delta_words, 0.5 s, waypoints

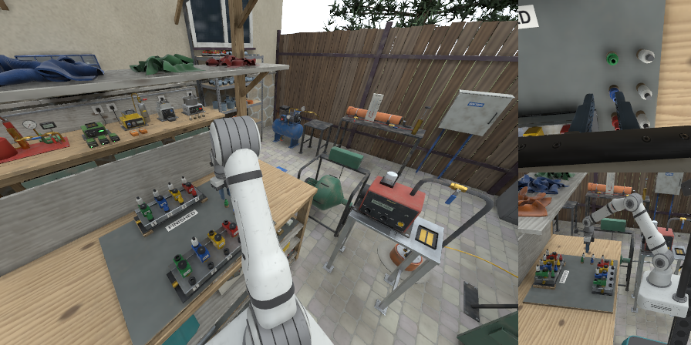R -164 590 634, 0 100 0, 69 -1 72, 28. Base. Camera 728, 0 58 81, 100 0 0

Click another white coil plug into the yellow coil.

R right 31 down 39 away 83 tipaway 0 B500500500
